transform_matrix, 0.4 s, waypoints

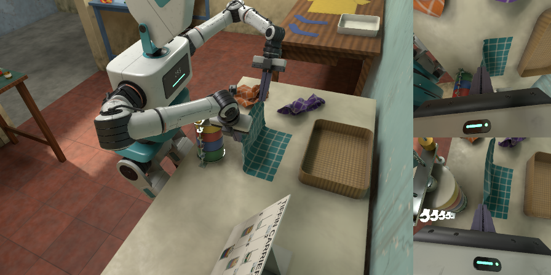R 421 -101 161, 1 47 -89, 100 -3 0, 2. L 440 166 163, -1 -50 -87, 100 -3 1, 2. Base. Camera 661 -837 855, -33 67 -66, 92 39 -6
right matrix: 0.024 1.000 0.009 0.421 0.885 -0.025 0.465 -0.101 0.465 -0.003 -0.885 0.161; gripper: 0.002
left matrix: 0.031 0.999 -0.011 0.440 0.868 -0.032 -0.496 0.166 -0.496 0.006 -0.868 0.163; gripper: 0.002
base: 0.000 0.000 0.000

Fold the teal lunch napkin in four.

right matrix: 0.023 1.000 0.009 0.447 0.885 -0.025 0.465 -0.102 0.465 -0.003 -0.885 0.194; gripper: 0.000
left matrix: 0.030 0.999 -0.010 0.464 0.868 -0.031 -0.496 0.165 -0.496 0.007 -0.868 0.195; gripper: 0.000
